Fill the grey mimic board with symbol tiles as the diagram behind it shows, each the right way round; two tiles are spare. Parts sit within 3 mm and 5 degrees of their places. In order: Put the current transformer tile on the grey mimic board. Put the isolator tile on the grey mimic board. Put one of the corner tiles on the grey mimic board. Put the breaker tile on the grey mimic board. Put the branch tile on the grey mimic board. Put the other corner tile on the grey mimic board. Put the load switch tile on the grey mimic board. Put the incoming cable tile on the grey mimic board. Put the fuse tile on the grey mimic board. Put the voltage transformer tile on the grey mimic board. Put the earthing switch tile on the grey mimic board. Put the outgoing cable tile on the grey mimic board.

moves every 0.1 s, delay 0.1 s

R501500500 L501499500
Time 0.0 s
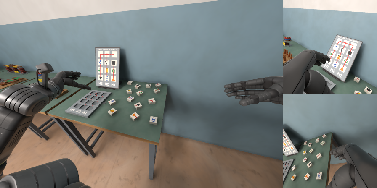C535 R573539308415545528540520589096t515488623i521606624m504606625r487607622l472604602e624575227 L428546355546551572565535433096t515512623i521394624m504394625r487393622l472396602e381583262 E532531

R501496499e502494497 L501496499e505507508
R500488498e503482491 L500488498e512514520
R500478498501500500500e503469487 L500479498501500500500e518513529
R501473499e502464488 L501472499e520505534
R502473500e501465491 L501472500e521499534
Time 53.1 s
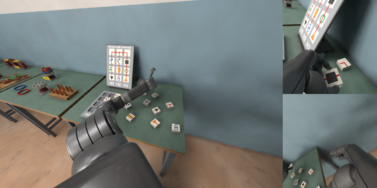C540 R607538277435545561574520564096t515488623i521606624m504606625r487607622l472604602e616567173 L504611420532566568590502456024t515481624i516428625m507456565r490459558l479460553e446598337 E557539

L453499471510497497500e452501467
L454499471507496499500e458502466
L454499471503496501500r499499499l500499499e463501465
L454500472499496502500e467500465
L453499473496496504500e470497466
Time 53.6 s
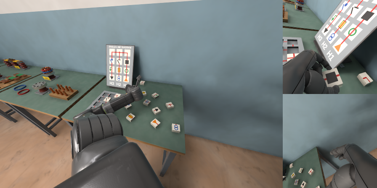C540 R607538277435545561574520564096t515488623i521606624m504606625r487607622l472604602e616567174 L483611407530558576592504461025t515481624i516428625m507455563r490458556l478459551e428599323 E557539

L454499473492495505500e474496469
L455498473489495506500e477493472
L455498474486495507500e480492475
L456501475483495507500e482491478
L459506476482495507500e485491482
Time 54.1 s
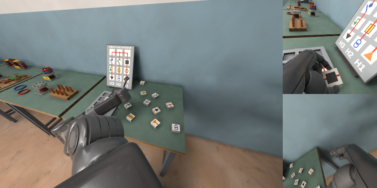C540 R607538277435545561574520564096t515488623i521606624m504606625r487607622l472604602e616567174 L457612393517575564594506468025t515481624i516428625m507455563r490458556l478459551e414595306 E557539

L466511481485496507500e489493485
L475514486488497505500e492495488
L486514492493498503500
L494511496496499502500
L499506498
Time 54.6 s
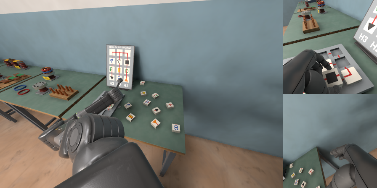C540 R607538277435545561574520564096t515488623i521606624m504606625r487607622l472604602e616567174 L445619386508586550595508471025t515481624i516428625m507455563r490458556l478459551e410593300 E557539

hold
hold
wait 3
L502499501
hold
hold
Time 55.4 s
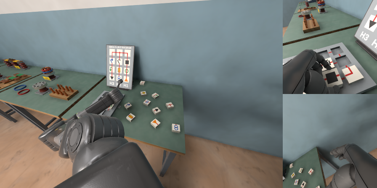C540 R607538277435545561574520564096t515488623i521606624m504606625r487607622l472604602e616567174 L445619386508586550595508470025t515481624i516428625m507455563r490458556l478459551e410593301 E557539

hold
L501502500
L500506500500499500500
L501506501
L503504501500500499500
L503502501502500497500
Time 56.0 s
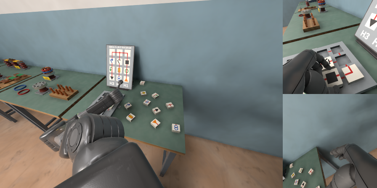C540 R607538277435545561574520564096t515488623i521606624m504606625r487607622l472604602e616567174 L445621386508587550595508471025t515481624i516428625m507455563r490458556l478459551e411594300 E557539

L502503499503500495500
L499504498504500493500
L498505498504500493500e498504484
hold
hold
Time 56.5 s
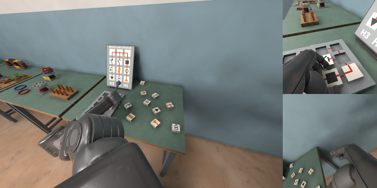C540 R607538277435545561574520564096t515488623i521606624m504606625r487607622l472604602e616567174 L445624386516583554596500472025t515481624i515428625m507455563r490458556l478459551e411596295 E557539

L501499500
hold
hold
Lt502490499i501509499
L502498500t500499500i500501500
L502497500t500501500i500499500
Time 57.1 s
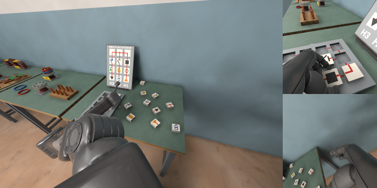C540 R607538277435545561574520564096t515488623i521606624m504606625r487607622l472604602e616567174 L445623386516582554596500472026t515482624i515427625m507455563r490458556l478459551e411596295 E557539

L502496500t500502500i500499500
L501493499t500502500i500499500
L502488499501501500500
L506482499502502499500
L512479497503504499500i500498500m500501504r500501502l500501501
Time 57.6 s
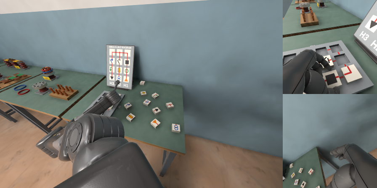C540 R607538277435545561574520564096t515488623i521606624m504606625r487607622l472604602e616567174 L446620386517582555596500471029t515484624i515425625m507455563r490458556l478459551e410596295 E557539

L524480495505507498500t500499500m500502507r500501506l501502505e499498503
L535485493507510497500m500502507l501501504e500500501
L544492492509513496500m500500506l501502504e502503499
L549497491510515495500m500499504r500500502l500501504e504506497
L553500491509516495500m500499503r500500502e505507500
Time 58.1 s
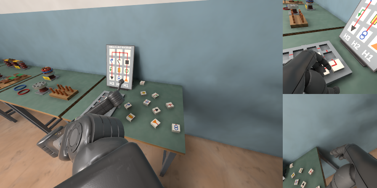C540 R607538277435545561574520564096t515488623i521606624m504606625r487607622l472604602e616567174 L464613383532573560589500454028t515483624i515423625m507457572r490459562l479461556e411597295 E557539

L553500491508516495500r500500502l500499503e506507504
L554500491506517496500r500500502e507505510
L553500492504517497500m500500501r500500502l501500501e508505515
L553499492503517498500e510503521
L553499492501516499500r500501501e513502527
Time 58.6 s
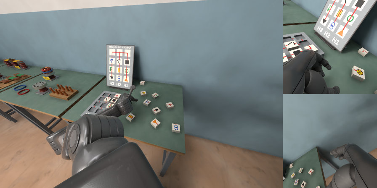C540 R607538277435545561574520564096t515488623i521606624m504606625r487607622l472604602e616567174 L491613379553565555572500431028t515483624i515423625m507456574r490459565l479461560e415599302 E557539

L553499492499516501500e516499534
L554499493497516503500e519497540
L554499493496517505500e523494543
L555499493496517506500e528492546
L554500493495517508500
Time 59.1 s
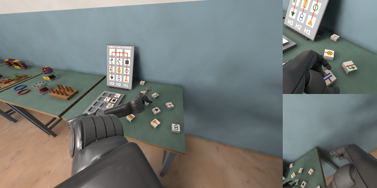C540 R607538277435545561574520564096t515488623i521606624m504606625r487607622l472604602e616567174 L518613374562570536550500413028t515483624i515423625m507456574r490460566l479461560e426598321 E557539

L554501493495516510500
L549502494496515510500
L543504494497513509500
L531504495497510506500
L520503496498506504500
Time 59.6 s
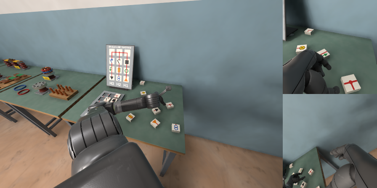C540 R607538277435545561574520564096t515488623i521606624m504606625r487607622l472604602e616567174 L539615371557580518530501405028t515483624i515423625m507456574r490460566l479461560e441597335 E557539

L509501498
hold
hold
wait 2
L500500499
L499500499
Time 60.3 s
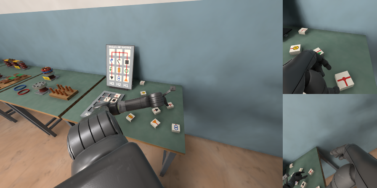C540 R607538277435545561574520564096t515488623i521606624m504606625r487607622l472604602e616567174 L543616370555582515526500404028t515483624i515423625m507456574r490460566l479461560e447598337 E557539

L498500499
hold
hold
hold
Le498490507
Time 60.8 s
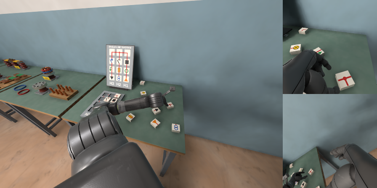C540 R607538277435545561574520564096t515488623i521606624m504606625r487607622l472604602e616567174 L542616370555582515526500404028t515483624i515423625m507456574r490460566l479461560e446598337 E557539

Le495477515
Le495468519
L500499499e496467518
Le498468516
Le499470515
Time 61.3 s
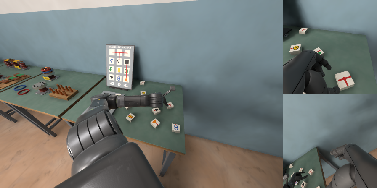C540 R607538277435545561574520564096t515488623i521606624m504606625r487607622l472604602e616567174 L543616370555582515526500404028t515483624i515423625m507456574r490460566l479461560e445585345 E557539

hold
hold
Le500496501
hold
hold
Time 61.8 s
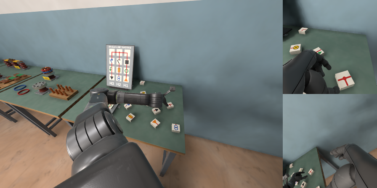C540 R607539277435545561574520564096t515488623i521606624m504606625r487607622l472604602e616567174 L543616370556582515526500404028t515483624i515423625m507456574r490460566l479461560e444580347 E557539

hold
L505501501t500504500i500496500
L511504502t500508500i500492500
L518509504500501500500t500507500i500493500
L521512505
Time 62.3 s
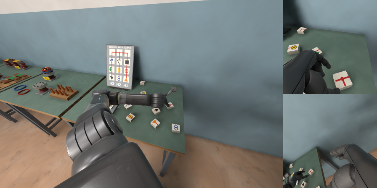C540 R607539277435545561574520564096t515488623i521606624m504606625r487607622l472604602e616567174 L546618371555582515526500403038t515489624i515417626m507456574r490460566l479461560e448584347 E557539

L518515504
L514515502
L508511501
L504507500
L500503500
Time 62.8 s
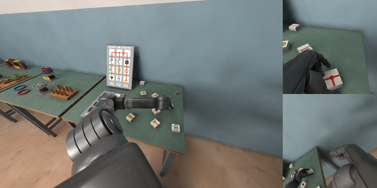C540 R607539277435545561574520564096t515488623i521606624m504606625r487607622l472604602e616567174 L553625373556582514525500403039t515490624i515416625m507456574r490460566l479461560e454591345 E557539

hold
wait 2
L500499499t500496500i500502500
L500500499t500490500i500508500
Lt500487500i500512500
L500500499t500489500i500512500
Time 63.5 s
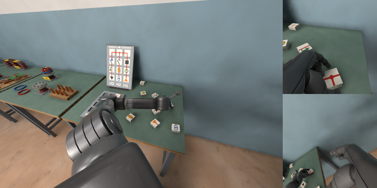C540 R607539277435545561574520564096t515488623i521606624m504606625r487607622l472604602e616567174 L553626373556582515526500403031t515484624i515421626m507456574r490460566l479461560e454591345 E557539

Lt500498500i500505500
L500498499t501496499i501506499m500500499r500500499l500500499
L500492499t501489497i502513497m500500497r500500497l500500498
L500484499t501483496i502517496l501500497
L497474500501501499500m500500497r500500497
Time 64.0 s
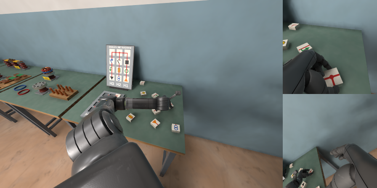C540 R607539277435545561574520564096t515488623i521606624m504606625r487607622l472604602e616567174 L553625373556582514525500403025t515481624i515426625m507456573r490460565l479461559e454591345 E557539

L491469501501501498500t501480496i501518496m500500497r500500497l501499497e489479508
L479471505502503495500i502518496m500500497
L469478508502504493500m500500497r500500497l500500498
L463488509503504492500m500500497r500499497l500500498
L466494508503504491500
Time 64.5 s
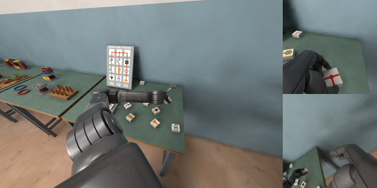C540 R607539277435545561574520564096t515488623i521606624m504606625r487607622l472604602e616567174 L545613375561578515522501403024t515480624i515427625m507456568r490460560l479461555e443577348 E557539

L469499507502505492500t502481496m500500497r500499498l500499498e490396504
L473500505501505493500e502412500
L477499505500504495500e500446494
L481498505500502496500m500499498r500499499l500499499e492477491
L482498505501502497500e484495489
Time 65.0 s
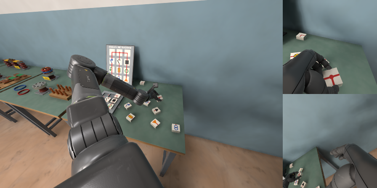C540 R607538277435545561574520564096t515488623i521606624m504606625r487607622l472604602e616567174 L530611379572569511514501401024t515480624i515427625m507456564r490459557l478460552e435535347 E557539

L483499504501502497500e480504488
L484499504501502497500r500499499l500499499e478508487
L484500504501502497500e478510486
L483500504501502497500e477511484
L480500504501502497500e475510481
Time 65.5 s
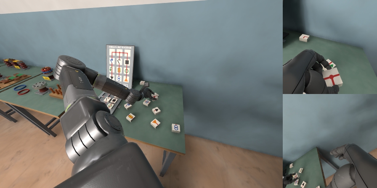C540 R607538277435545561574520564096t515488623i521606624m504606625r487607622l472604602e616567174 L522611381576564510511502401024t515480624i515427625m507455563r490458556l478458551e424539340 E557539

L476499505501503497500e473511477
L474500506500503497500e473513475
L474500506500504497500e475515474
L466499509501505497500e472518467
L454499513501506497500e468525457
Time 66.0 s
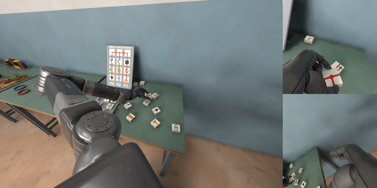C540 R607538277435545561574520564096t515488623i521606624m504606625r487607622l472604602e616567174 L510611384580560506505503400024t515480624i515427625m507455563r490458556l478458551e411546327 E557539

L445499515501507498500
L443500514501508500500
L444499514501508503500e488504476
L444498515501508505500e494491488
L445496516502508507500e498484496
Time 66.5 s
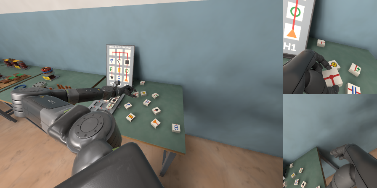C540 R607538277435545561574520564096t515488623i521606624m504606625r487607622l472604602e617567174 L486612391580560498494504400024t515480624i515427625m507455563r490458556l478458551e402553312 E557539

L446496516503507510500e500486500
L446497516503507512500
L446497516503507514500
L447500515504507515500
L450504514505506515500
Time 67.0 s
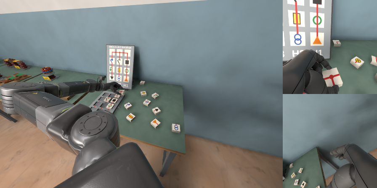C540 R607538277435545561574520564096t515488623i521606624m504606625r487607622l472604602e616567174 L457611399568573491481506402024t515480624i515427625m507455563r490458556l478458551e402546312 E557539

L456509512504505514500
L466514510503504511500
L480514506502503507500
L490511503502501504500
L498506501
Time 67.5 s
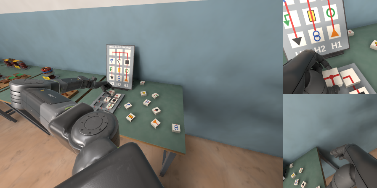C540 R607538276435545561574520564096t515488623i521606624m504606625r487607622l472604602e616567173 L436618404551586491471507405024t515480624i515427625m507455563r490458556l478458551e404547316 E557539

hold
hold
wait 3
Lt503481496r499499500
L502498499
hold
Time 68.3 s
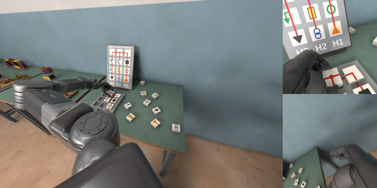C540 R607538276435545561574520564096t515488623i521606624m504606625r487607622l472604602e616567173 L435619405550586492471508405024t515480624i515427625m507455563r490457556l478458551e404548316 E557539

hold
L501503500501501501500e500506500
L502506500e500509501
L503506499
L503504497
